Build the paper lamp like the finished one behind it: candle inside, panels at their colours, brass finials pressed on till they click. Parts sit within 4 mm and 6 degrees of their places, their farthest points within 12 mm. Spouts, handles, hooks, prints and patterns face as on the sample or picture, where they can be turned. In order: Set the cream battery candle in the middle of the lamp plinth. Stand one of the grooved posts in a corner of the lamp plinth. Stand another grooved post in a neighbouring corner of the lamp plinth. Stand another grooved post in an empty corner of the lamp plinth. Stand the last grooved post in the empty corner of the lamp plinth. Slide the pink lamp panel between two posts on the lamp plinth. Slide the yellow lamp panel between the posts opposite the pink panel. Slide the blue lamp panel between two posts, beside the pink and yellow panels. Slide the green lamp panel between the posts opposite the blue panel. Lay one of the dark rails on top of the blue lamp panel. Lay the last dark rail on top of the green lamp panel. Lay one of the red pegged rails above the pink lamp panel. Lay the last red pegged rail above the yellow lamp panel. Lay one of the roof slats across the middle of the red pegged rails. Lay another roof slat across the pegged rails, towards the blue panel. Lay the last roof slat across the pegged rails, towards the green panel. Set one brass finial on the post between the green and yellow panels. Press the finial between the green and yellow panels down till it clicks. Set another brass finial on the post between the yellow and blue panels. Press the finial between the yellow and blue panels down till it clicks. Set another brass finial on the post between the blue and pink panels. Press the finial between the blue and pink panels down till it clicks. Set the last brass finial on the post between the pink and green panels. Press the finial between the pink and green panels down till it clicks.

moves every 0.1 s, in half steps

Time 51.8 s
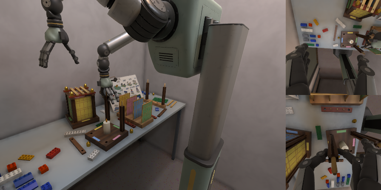C522 R444597478506600498581494441015t500481644i523579644m500514645r477581644e501486501 L408532421500600500564500577126t500576645i523426647m500426647r477426647e431442352

R506498504
hold
hold
hold
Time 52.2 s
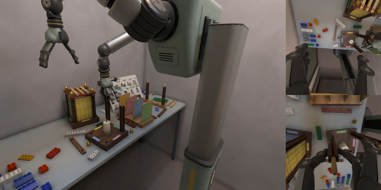C522 R445597478506600498581494441015t500481644i523579644m500514645r477581644e501486501 L408532422500600500564500577126t500576645i523426647m500426647r477426647e431442352

R502504500
R500508500
R498510500498500500500
R498510502
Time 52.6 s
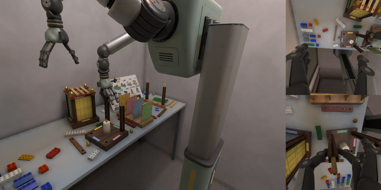C522 R444599478506600497581494441015t500481644i523579644m500514645r477581644e501487500 L408532421500600500564500577126t500576645i523426647m500426647r477426647e431442352

R502514500
R504514500
R504514500
R504514500
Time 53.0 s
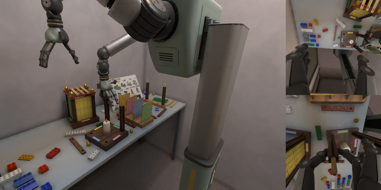C522 R443601478506600497581494441015t500481643i523579644m500514645r477581644e500489499 L408532421500600500564500577126t500576645i523426647m500426647r477426647e431442352

R506520500
R506524500
R504526500e498532494
R506528502e502536498
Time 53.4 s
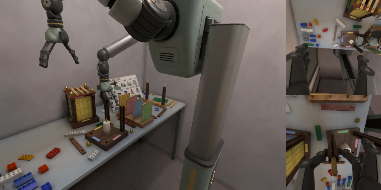C522 R443604478505600497581494442014t500481643i523579644m500514644r477581644e500492499 L408532421500600500564500577126t500576645i523426647m500426647r477426647e431442352

R508526502
R508524502
R508520500
hold
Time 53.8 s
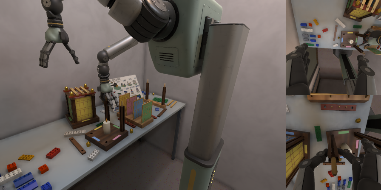C522 R443606478505600497581494442014t500481643i523579644m500514644r477581644e500495499 L408532421500600500564500577126t500576645i523426647m500426647r477426647e431442352

hold
hold
R506506498500500500500
R506502498t500521491i500499501m500468482
Rt500507498i500499500m500488496
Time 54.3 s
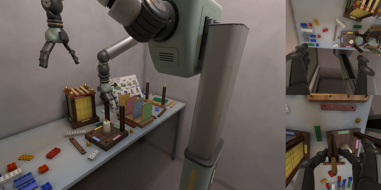C522 R443606478505600497581494442015t500481643i523579645m500514645r477581644e500495499 L408532422500600500564500577126t500576645i523426647m500426647r477426647e431442352

Rt500499500i500500499m500499500
R506502498i500501500m500499500
Ri500501500m500500499
R504502500t500500499m500501500
Rt500498500m500502500
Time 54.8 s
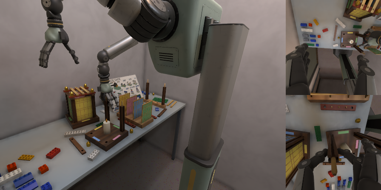C522 R443606478505600497581494442019t500479644i523579644m500516645r477581644e501494499 L408532421500600500564500577126t500576645i523426647m500426647r477426647e431442352

Rt500494500i500508496m500508501r500507496
Rt500492501i500514492m500510501r500512493
Rt500494501i500516491m500508501r500516489
R504496500t500498501i500513491m500504501r500513490
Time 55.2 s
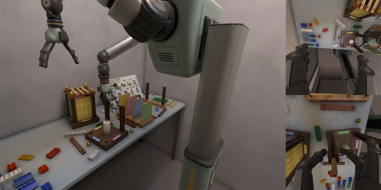C522 R444606478506600497581494442034t500473644i523591638m500525646r477593637e501495499 L408532422500600500564500577126t500576645i523426647m500426647r477426647e431442352

R504482500i500510492m500501501
R502466500i500507494r500507494
R502452500
R504446500
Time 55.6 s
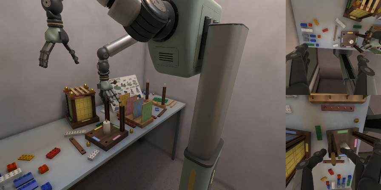C522 R444600478505600497581494441035t500473645i523601630m500526647r477597634e501490501 L408532422500600500564500577126t500576645i523426647m500426647r477426647e431442352

R504442502r500506495
R504442502i500501499r500503498
R506444504500502502500r500504496
R510448508502506500500t500498500m500502500
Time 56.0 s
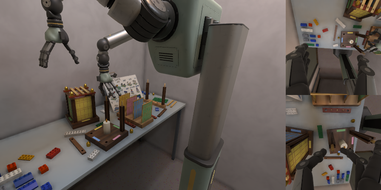C522 R444588478505600497581495441035t500473645i523602629m500526647r477600631e503483504 L408532421500600500564500577126t500576645i523426647m500426647r477426647e431442352

R518456514500508500500t500494500m500506500
R526460522500510500500
R540464534500514500500
R550466544500518500500
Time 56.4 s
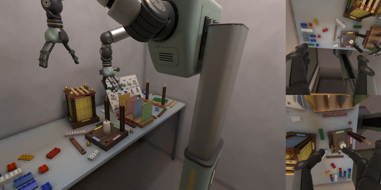C522 R449579483504600497575495435045t500468645i523603629m500531647r477602629e509477511 L408532421500600500564500577126t500576645i523426647m500426647r477426647e431442352

R562470556500522500500e554476560
R570472564500524500500
R578478569500528500500
R583482573500532500500
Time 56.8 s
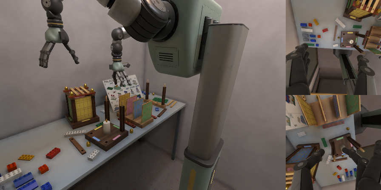C522 R463574496503600497562495422047t500467645i523603629m500532647r477602629e523472526 L408532422500600500564500577126t500576645i523426647m500426647r477426647e431442352

R585486573500534498500
R583490571500534498500e586492551
R583492573500534500500
R583492573500536500500
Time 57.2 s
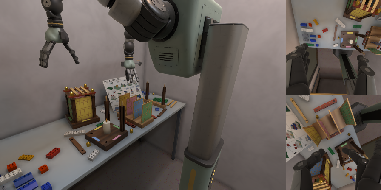C522 R481571511502600495540495409047t500467645i523603629m500532647r477602629e544471538 L408532422500600500564500577126t500576645i523426647m500426647r477426647e431442352

R585496573500536498500
R583496571500536498500
R583498571500536500500
R581498571502536500500e592506515
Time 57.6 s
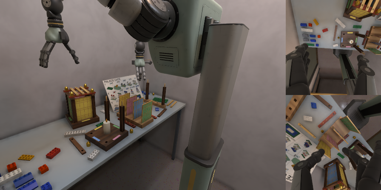C522 R499571527501600494514494401047t500467645i523603629m500532647r477602629e566473545 L408532422500600500564500577126t500576645i523426647m500426647r477426647e431442352

R581500571502536500500e586504507
R581502571500536500500
R583504571500536500500
R583504571502536498500
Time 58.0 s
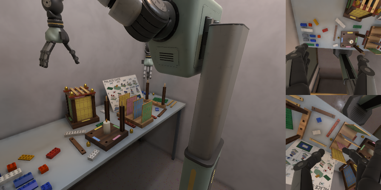C522 R516571543499600494487494401047t500467645i523603629m500532647r477602629e586476545 L408532422500600500564500577126t500576645i523426647m500426647r477426647e431442352

R583504571502536498500
R580506569500534500500
R581512571500534500500e560516488
R580516569502532500500e550512486
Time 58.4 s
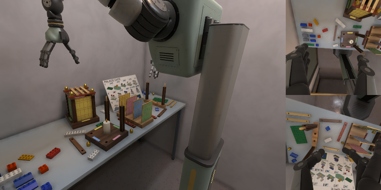C522 R534574559498600494461494408047t500467645i523603629m500532647r477602629e603480543 L408532422500600500564500577126t500576645i523426647m500426647r477426647e431442352

R576518567502528500500
R572522561502526498500
R562526552502524498500
R552532542500518500500
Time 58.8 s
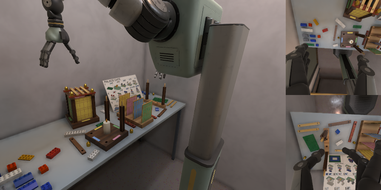C522 R549579572497600495443495418047t500467645i523603629m500532647r477602629e611484540 L408532422500600500564500577126t500576645i523426647m500426647r477426647e431442352

R538532532500514500500
R528536522502512500500
R516540512502508500500
R510544504502506500500
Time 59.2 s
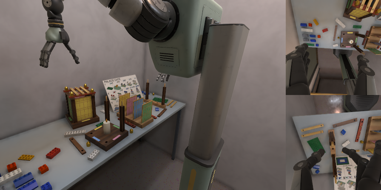C522 R556587578497600496436494423047t500467645i523603629m500532647r477602629e612486540 L408532422500600500564500577126t500576645i523426647m500426647r477426647e431442352

R502540498500504500500
R500534496
R500518498
hold
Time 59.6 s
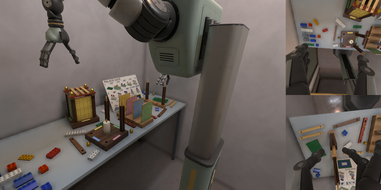C522 R556595578497600495435494424047t500467645i523603629m500532647r477602629e610488541 L408532422500600500564500577126t500576645i523426647m500426647r477426647e431442352

R500498496
hold
hold
hold
R500498496
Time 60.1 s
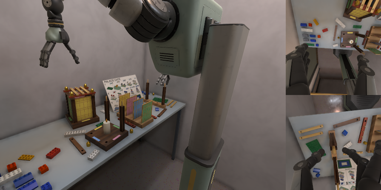C522 R556595578497600496435494424047t500467645i523603629m500532647r477602629e610488541 L408532422500600500564500577126t500576645i523426647m500426647r477426647e431442352

R498498494
hold
hold
hold
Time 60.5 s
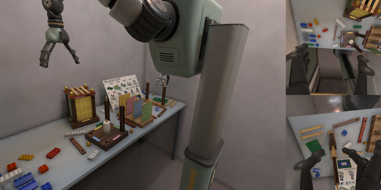C522 R556595578497600496435494424047t500467645i523603629m500532647r477602629e610488541 L408532422500600500564500577126t500576645i523426647m500426647r477426647e431442352

R502512496
R502526494502498500500
R502538494
R502544496t500501500m500498500
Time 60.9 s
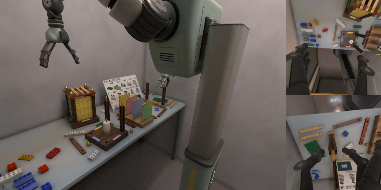C522 R556602577497600496436495424047t500467645i523603629m500532647r477602629e608489541 L408532422500600500564500577126t500576645i523426647m500426647r477426647e431442352

R502542496t500504500m500495500
R500532496m500495500
R500516496t500504500m500496500
Rt500503500i500500501m500495499r500500501
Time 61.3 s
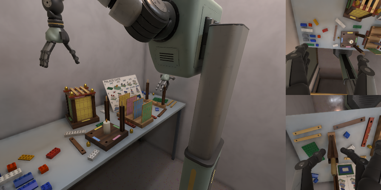C522 R556608577497600496436495423038t500471645i523603629m500527647r477602629e606491542 L408532422500600500564500577126t500576645i523426647m500426647r477426647e431442352

Rt500512497i500496504m500482494r500497503
Rt500502500i500499500m500498500r500500501
Rt500503501m500499502
Rt500502502m500501503r500501499
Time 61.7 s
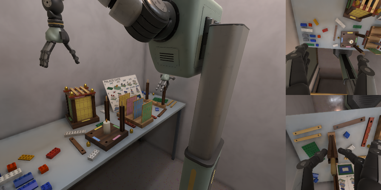C522 R556608577497600496436495424027t500475645i523599633m500521646r477602630e606491542 L408532422500600500564500577126t500576645i523426647m500426647r477426647e431442352

Rt500503501m500497501
Rt500505500m500495500
Rt500506500m500494500
Rt500503500m500498500
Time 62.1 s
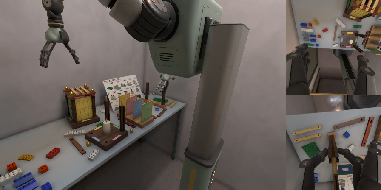C522 R556608577497600496436495424020t500479645i523598633m500517647r477601631e606491542 L408532422500600500564500577126t500576645i523426647m500426647r477426647e431442352

Rt500512496i500503497m500481492r500500499
Rt500523489i500501500m500465480r500498502
Rt500531483i500497502m500456469r500495504
R500494498i500495504m500458471r500494504
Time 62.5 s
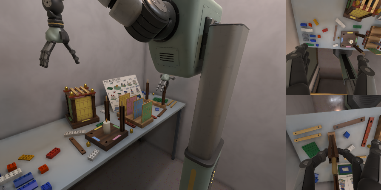C522 R556608577497600496436495424015t500481644i523596635m500515646r477596635e606491542 L408532422500600500564500577126t500576645i523426647m500426647r477426647e431442352

R500482498t500525488i500494505m500463478r500493505
R500466498t500519492i500493505m500470485r500493505
R502450498t500513495i500493504m500478490r500493504
R502440496r500493504
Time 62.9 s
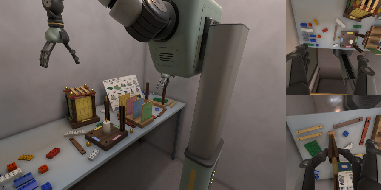C522 R556600577497600496436495424016t500481644i523588641m500515646r477587641e609490541 L408532422500600500564500577126t500576645i523426647m500426647r477426647e431442352

R498438494t500515494i500495503m500475488r500495503
R496442490t500519492i500494503m500471485r500494503
R488452484t500522490m500467481r500496502
R484464478t500525488m500463478
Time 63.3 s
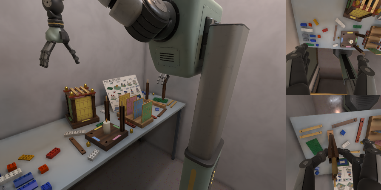C522 R554589575496600496436495424016t500481644i523581644m500515646r477581644e613488539 L408532422500600500564500577126t500576645i523426647m500426647r477426647e431442352

R478482470t500528486i500497501m500460474r500497501
R474496464t500530484i500497501m500457470
R478508468i500497501r500497501
R486512480
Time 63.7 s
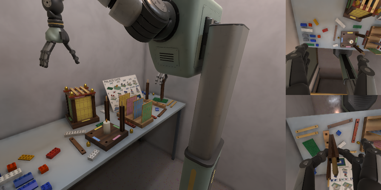C522 R549589569497600496436495424015t500482644i523578645m500515646r477578645e612488540 L408532422500600500564500577126t500576645i523426647m500426647r477426647e431442352

R494510488t500527486m500459473
Rt500522490i500497501m500466481r500497501
Rt500516494i500495502m500474487r500495502
Rt500513495i500497501m500478490r500497501
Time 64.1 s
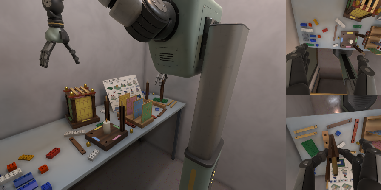C522 R549590568497600496436495424016t500481644i523575646m500515646r477575646e611488540 L408532422500600500564500577126t500576645i523426647m500426647r477426647e431442352

Ri500501500r500501500 B500500501
B500500511
B500500528
B500500545
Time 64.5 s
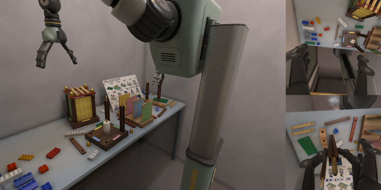C522 R540590568497600496440495420016t500481644i523576646m500515646r477576646e606488542 L408532414500600500559500581126t500576645i523426647m500426647r477426647e433442348

B500500553
B500500553
B500500545
B500500529
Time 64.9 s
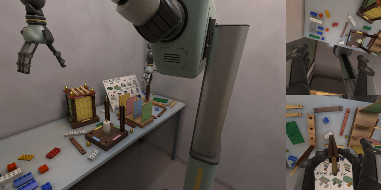C522 R515590564498600496452495412016t500481644i523577646m500515646r477577646e584488548 L407532392500600500547500588126t500576645i523426647m500426647r477426647e443442330

hold
hold
Ri500501500r500501499
hold
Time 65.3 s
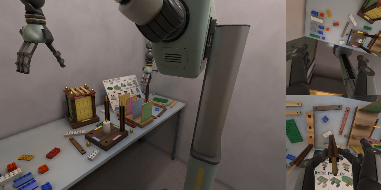C522 R515590564497600495453495412016t500481644i523577645m500515646r477577645e581488549 L408532392500600500546500589126t500576645i523426647m500426647r477426647e444442328

hold
R500496496
hold
hold
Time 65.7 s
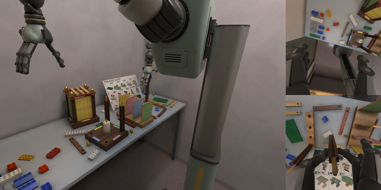C522 R515590564498600496453495412016t500481644i523578646m500515646r477577645e581488549 L407532391500600500546500589126t500576645i523426647m500426647r477426647e444442328

hold
R502482498
R500464496
R496444490
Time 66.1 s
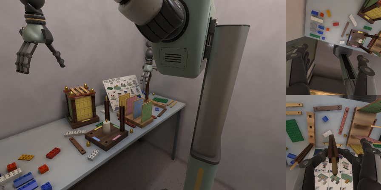C522 R515585564497600495453495412016t500481644i523578646m500515646r477577645e583487549 L407532392500600500546500589126t500576645i523426647m500426647r477426647e444442328

R492432484500502500500
R486428478
R480434472t500516494m500475488
R474440464500502500500t500519492m500471485
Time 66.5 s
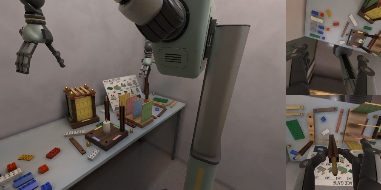C522 R511571559497600495452495412016t500481644i523578646m500515646r477577645e583485549 L407532391500600500546500589126t500576645i523426647m500426647r477426647e444442328

R468446458t500522490m500467481e474476504
R464454450t500525488m500463478e462466502
R460460444500502500500t500528486m500460474e458462502
R454464436t500530484m500457470e448460500
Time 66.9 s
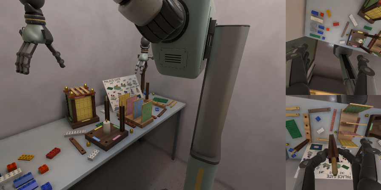C522 R502562548497600496450495413015t500481644i523578646m500514646r477577645e577479549 L407532391500600500546500589126t500576645i523426647m500426647r477426647e444442328

R443466424498502500500e434452498
R439474416498502500500t500525488i500499500m500463477r500499501e424454495
R435480412t500519492i500497501m500470484r500496502e420462493
R435488408500502502500t500513495m500478490e416470489
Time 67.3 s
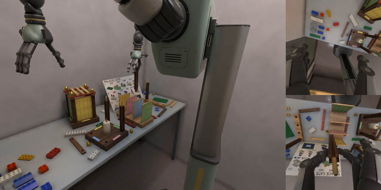C522 R489557531497600496449495414015t500481644i523576646m500515646r477576646e563469548 L407532391500600500546500589126t500576645i523426647m500426647r477426647e444442328

R437492408500504502500i500499500r500499501
R441494404498504502500t500515494i500501499m500475488r500501499
R445498404t500519492m500471485r500502499
R451502404498502500500t500514495m500478490e412490473
